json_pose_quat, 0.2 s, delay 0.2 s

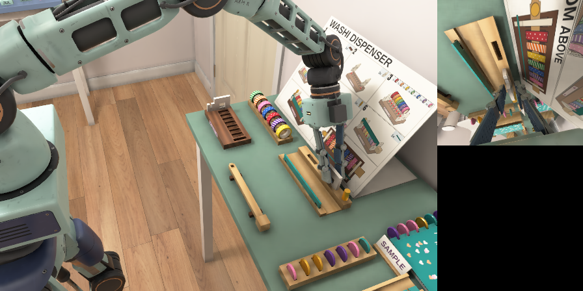R 667 -42 54, 0 -49 -87, 100 0 0, 24. Base. Camera 212 -503 672, 25 70 -67, 94 -34 0
{"arm": {"position": [0.667, -0.042, 0.054], "rotation": [0.179, 0.685, 0.683, -0.180], "gripper": 0.024}, "base": [0.000, 0.000, 0.000]}

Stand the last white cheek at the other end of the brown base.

{"arm": {"gripper": 0.000}}
